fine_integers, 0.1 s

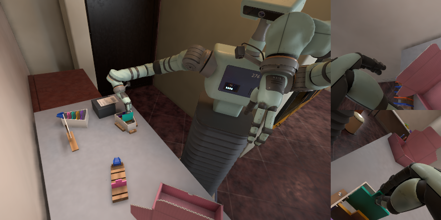R 155 -533 111, 11 12 -99, 60 79 16, 0, tips 14 35 104, 18 45 105, 5 45 105. L 484 -63 474, 0 0 -100, -100 0 0, 81, tips 13 10 103, 18 -89 104, 3 -90 105. Base. Camera 799 -204 693, -78 -14 -61, -27 95 13
15452,-53348,11112,9787,29033,2306,0,1382,3484,10355,1791,4468,10517,463,4500,10475,48386,-6267,47364,-22208,22189,-24,8060,1269,1030,10332,1784,-8903,10426,346,-8953,10525,0,0,0

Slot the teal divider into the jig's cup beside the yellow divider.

15473,-53293,8357,9797,29037,2260,0,1920,6791,8248,1559,2106,9077,407,3194,9748,48382,-6275,47356,-22209,22189,-11,8060,1269,1030,10332,1784,-8903,10426,346,-8953,10525,1,-2,2
